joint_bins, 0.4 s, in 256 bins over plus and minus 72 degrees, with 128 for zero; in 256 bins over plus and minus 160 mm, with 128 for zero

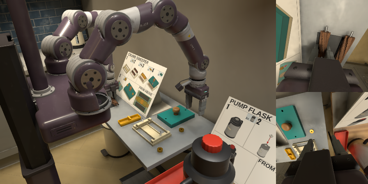R joints 5 40 29 76 0 35 -6, 510 -226 164, 1 0 -100, 2 -100 0, 64. L joints 24 52 32 99 1 -3 -115, 344 317 25, 0 0 -100, -100 -1 0, 26. Torso joints 819. Base. Camera -107 -775 673, 45 76 -46, 85 -53 -5

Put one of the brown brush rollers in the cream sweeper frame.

128 128 128 128 128 128 128 174 120 115 128 139 133 130 132 47 128 128 128 128
